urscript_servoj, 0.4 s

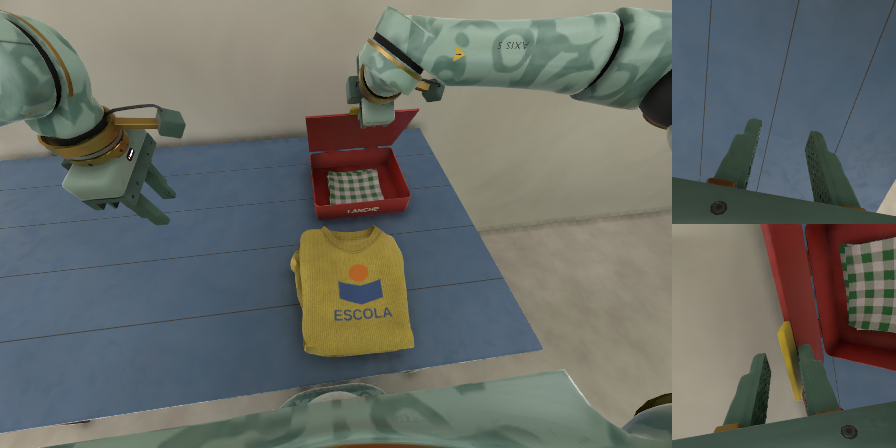R joints 109 32 -97 104 -153 87 143, 628 -120 248, 72 1 -70, -70 -1 -72, 25. L joints 102 56 -82 122 130 -118 16, 442 235 212, 11 0 -99, -99 0 -11, 40. Torso joints 285. Base. Head -7 54. Camera 160 -9 510, 58 -7 -81, -12 -99 0
servoj([1.9075, 0.5621, -1.6925, 1.8080, -2.6644, 1.5201, 2.4982]) # right
rq_move(196) # right
servoj([1.7770, 0.9742, -1.4251, 2.1257, 2.2730, -2.0547, 0.2708]) # left
rq_move(163) # left
set_torso([0.285])
set_base([0.000, 0.000, 0.0000])
set_head([-0.1202, 0.9485])

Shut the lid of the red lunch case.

servoj([1.9017, 0.5731, -1.6976, 1.8430, -2.6752, 1.5342, 2.5152]) # right
set_head([-0.1191, 0.9458])
